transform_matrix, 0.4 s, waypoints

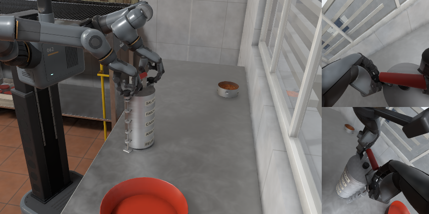R 575 -113 267, 0 0 -100, 75 66 0, 22, tips 17 28 123, 25 67 124, 6 66 125, -13 40 66. L 581 35 267, 0 1 -100, -80 -60 0, 20, tips 17 -29 123, 25 -65 124, 6 -66 124, -13 -41 66. Base. Camera 1217 -935 764, -45 75 -47, 85 53 3
right matrix: -0.665 0.747 0.001 0.575 0.747 0.664 0.004 -0.113 0.002 0.003 -1.000 0.267; gripper: 0.022; thumb: 0.017 0.028 0.123; index: 0.025 0.067 0.124; middle: 0.006 0.066 0.125; ring: -0.013 0.040 0.066
left matrix: 0.595 -0.803 -0.002 0.581 -0.803 -0.595 0.005 0.035 -0.006 -0.001 -1.000 0.267; gripper: 0.020; thumb: 0.017 -0.029 0.123; index: 0.025 -0.065 0.124; middle: 0.006 -0.066 0.124; ring: -0.013 -0.041 0.066
base: 0.000 0.000 0.000

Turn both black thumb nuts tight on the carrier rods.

right matrix: -0.476 0.879 0.001 0.576 0.879 0.476 0.004 -0.112 0.003 0.003 -1.000 0.267; gripper: 0.004; thumb: 0.019 0.050 0.116; index: 0.024 0.057 0.122; middle: 0.006 0.055 0.120; ring: -0.013 0.040 0.061
left matrix: 0.054 -0.999 0.000 0.581 -0.999 -0.054 0.001 0.034 -0.001 0.000 -1.000 0.267; gripper: 0.004; thumb: 0.019 -0.054 0.113; index: 0.024 -0.054 0.121; middle: 0.006 -0.053 0.119; ring: -0.013 -0.041 0.062
